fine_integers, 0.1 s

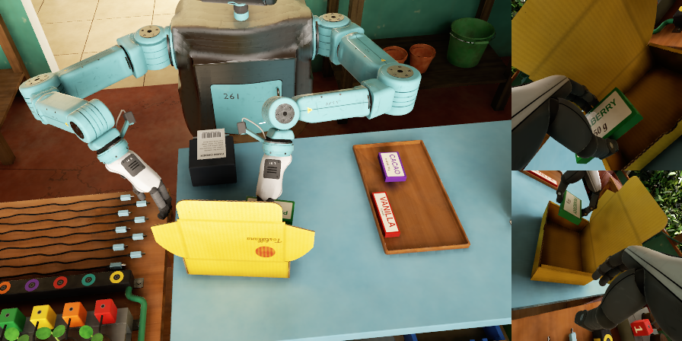R 538 -227 1011, 0 0 -100, 67 74 0, 57, tips 15 11 124, 21 83 126, 4 83 125. L 557 26 980, 0 0 -100, -98 21 0, 53, tips 15 -13 124, 21 -81 125, 4 -81 125. Base. Camera 1199 -13 1796, -68 2 -73, 7 100 -4
53794,-22697,101105,11275,29297,-15,5664,1514,1119,12434,2116,8297,12559,396,8271,12520,55711,2572,98022,19696,-24465,-59,5307,1541,-1290,12440,2150,-8068,12514,403,-8127,12512,0,0,0

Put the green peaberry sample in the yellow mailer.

53815,-22669,101145,11273,29299,8,5657,1513,1155,12433,2122,8306,12551,394,8249,12517,56310,-3795,96422,20640,-23672,-59,3841,1610,-2337,12348,2128,-7344,12449,404,-7751,12466,4,5,0
